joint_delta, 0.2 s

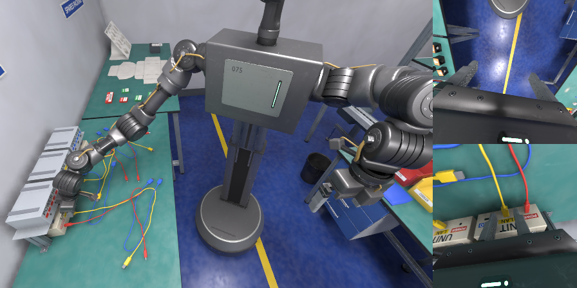R joints 29 32 2 49 -30 -63 70, 573 -609 52, 20 -29 -94, 83 56 0, 36. L joints 133 44 -118 133 -73 24 -157, 403 292 451, 0 0 -100, -48 88 0, 110. Torso joints 928. Camera 735 75 883, -67 -21 -71, -35 93 5

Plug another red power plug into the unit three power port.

R428514563611374493500500 L500499501501500500502500
